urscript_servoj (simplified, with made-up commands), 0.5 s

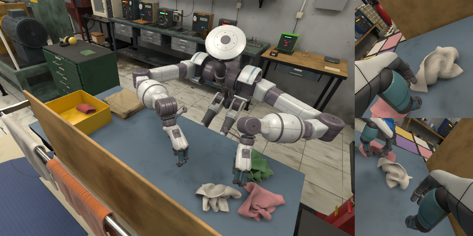R joints 129 21 -83 86 89 -60 4, 815 141 135, 1 1 -100, 48 88 1, 40, tips 22 28 153, 30 88 155, 6 88 154. L joints 118 74 -76 123 54 -88 78, 698 398 82, 1 1 -100, -86 -51 -2, 36, tips 22 -31 153, 30 -87 154, 6 -88 154. Torso joints 266. Base. Camera 1312 461 825, -65 -45 -61, -60 80 5
right: servoj([2.2456, 0.3745, -1.4416, 1.5042, 1.5497, -1.0556, 0.0666])
right: rq_move(169)
right: set_thumb([0.022, 0.028, 0.153])
right: set_index([0.030, 0.088, 0.155])
right: set_middle([0.006, 0.088, 0.154])
left: servoj([2.0635, 1.2907, -1.3314, 2.1434, 0.9387, -1.5385, 1.3646])
left: rq_move(178)
left: set_thumb([0.022, -0.031, 0.153])
left: set_index([0.030, -0.087, 0.154])
left: set_middle([0.006, -0.088, 0.154])
set_torso([0.266])
set_base([0.000, 0.000, 0.0000])

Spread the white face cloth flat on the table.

right: servoj([2.2470, 0.3747, -1.4407, 1.5051, 1.5501, -1.0561, 0.0674])
right: set_thumb([0.022, 0.028, 0.154])
right: set_index([0.030, 0.089, 0.154])
left: servoj([2.0385, 1.2371, -1.4014, 2.1410, 0.8568, -1.6166, 1.5734])
left: rq_move(171)
left: set_thumb([0.022, -0.028, 0.153])
set_torso([0.265])
set_base([0.000, 0.000, -0.0001])
